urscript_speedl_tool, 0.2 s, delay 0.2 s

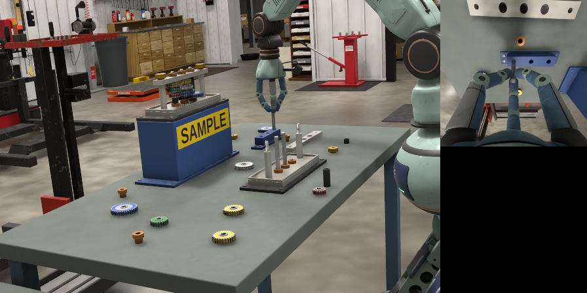R 135 336 1866, 0 100 -1, -86 -1 -50, 7, tips 0 -12 147, 9 5 148, -11 6 147. Base. Camera 438, -2 23 97, 100 8 0

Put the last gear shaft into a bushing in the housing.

speedl(in_tool([0.000, 0.000, -0.019, 0.00, 0.00, 0.00]), a=5)
rq_move(255)
set_thumb([0.000, 0.010, -0.006])
set_index([-0.002, -0.004, -0.007])
set_middle([0.011, -0.007, -0.008])
set_base([0.000, 0.000, 0.00])
